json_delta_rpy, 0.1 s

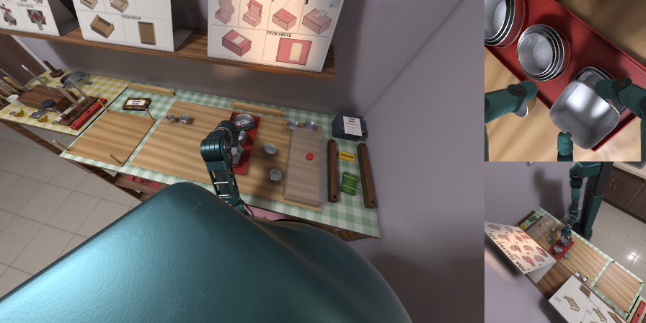R 313 396 114, 33 27 -90, -70 -57 -43, 69, tips 0 -42 152, 38 22 152, -37 22 152. Base. Head 49 59. Camera 75 51 651, 34 39 -85, 75 -66 0

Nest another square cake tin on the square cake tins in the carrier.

{"arm": {"position": {"x": 0.2, "y": -0.1, "z": -1.0}, "grip": 0.37, "thumb": {"thumb_x": 0.0, "thumb_y": -2.4, "thumb_z": 0.5}, "index": {"index_x": 2.0, "index_y": 1.0, "index_z": 1.0}, "middle": {"middle_x": -1.8, "middle_y": 0.9, "middle_z": 0.9}}}
